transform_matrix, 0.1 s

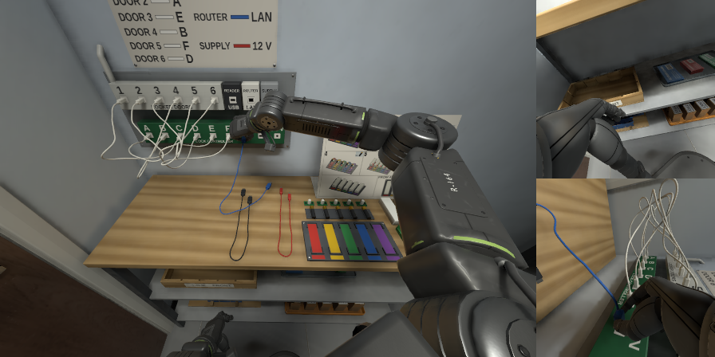R 665 -186 1036, 64 -30 -71, 42 91 0, 4, tips 13 28 104, 14 50 105, 6 38 52, -8 35 47, -18 35 43. L 265 17 661, -23 -32 -92, -97 13 20, 81, tips 13 10 103, 18 -89 104, 3 -90 105, -11 -90 102, -24 -88 86. Base. Head -24 40. Camera 130 -36 1326, 70 -31 -64, -41 -91 0
right matrix: -0.641 0.424 0.639 0.665 0.299 0.905 -0.301 -0.186 -0.706 -0.002 -0.708 1.036; gripper: 0.004; thumb: 0.013 0.028 0.104; index: 0.014 0.050 0.105; middle: 0.006 0.038 0.052; ring: -0.008 0.035 0.047; little: -0.018 0.035 0.043
left matrix: -0.056 -0.971 -0.234 0.265 -0.939 0.132 -0.318 0.017 0.340 0.202 -0.919 0.661; gripper: 0.081; thumb: 0.013 0.010 0.103; index: 0.018 -0.089 0.104; middle: 0.003 -0.090 0.105; ring: -0.011 -0.090 0.102; little: -0.024 -0.088 0.086
base: 0.000 0.000 0.000
head: -0.420 0.699

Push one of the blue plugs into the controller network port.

right matrix: -0.570 0.425 0.703 0.668 0.268 0.905 -0.330 -0.187 -0.777 0.000 -0.630 1.036; gripper: 0.000; thumb: 0.014 0.037 0.101; index: 0.015 0.041 0.102; little: -0.018 0.035 0.044
left matrix: -0.056 -0.970 -0.235 0.265 -0.938 0.132 -0.320 0.017 0.341 0.202 -0.918 0.661
head: -0.419 0.699
